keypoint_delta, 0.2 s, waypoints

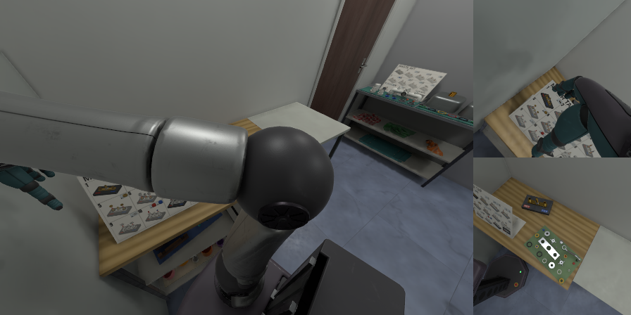R -398 285 207, 0 100 0, -77 0 64, 96, tips 15 -12 123, 21 106 124, 4 106 125, -13 107 122, -28 104 102. Base. Camera 676, 0 68 73, 100 0 0

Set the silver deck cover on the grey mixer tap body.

R501500502500499498500499498 B497485449
